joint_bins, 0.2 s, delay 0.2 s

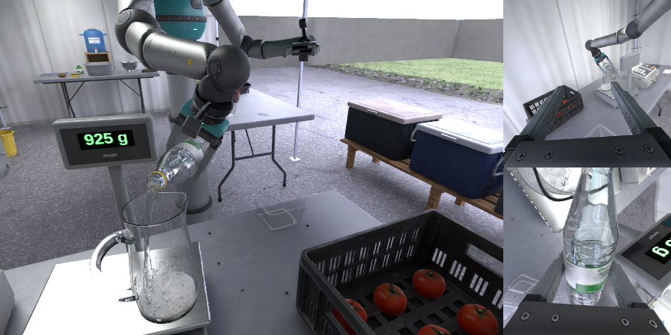R joints 32 42 -13 51 37 -115 -113, 289 -451 328, -52 7 -85, -86 -9 51, 60. L joints 13 33 -8 89 -62 80 -86, 392 93 507, 8 -99 -7, -99 -8 -8, 80. Torso joints 541. Camera 616 -907 580, -33 84 -43, 93 36 0

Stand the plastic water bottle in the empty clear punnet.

130 128 128 125 129 128 125 177 128 128 128 128 128 128 128 255 128
